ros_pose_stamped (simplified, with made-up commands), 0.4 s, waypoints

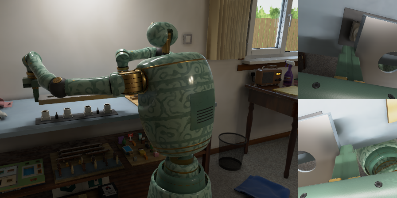R 430 49 126, -2 -2 -100, -34 -94 3, 0. L 593 500 126, 0 0 -100, -34 -94 0, 0. Base. Camera -784 933 522, 72 -64 -28, -66 -75 1
right_pose: {position: {x: 0.4295, y: 0.0488, z: 0.1261}, orientation: {x: 0.985, y: -0.175, z: -0.006, w: 0.013}}
right_gripper: {position: 0.0000}
left_pose: {position: {x: 0.5933, y: 0.4996, z: 0.1262}, orientation: {x: 0.985, y: -0.172, z: 0.000, w: 0.000}}
left_gripper: {position: 0.0000}
base: {forward: 0.0000, left: 0.0000, turn_left: 0.000}

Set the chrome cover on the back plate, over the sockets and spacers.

right_pose: {position: {x: 0.4384, y: 0.0890, z: 0.0661}, orientation: {x: 0.985, y: -0.173, z: 0.000, w: 0.002}}
left_pose: {position: {x: 0.6001, y: 0.5283, z: 0.0642}, orientation: {x: 0.985, y: -0.174, z: 0.001, w: 0.005}}
base: {forward: -0.0001, left: 0.0001, turn_left: 0.000}
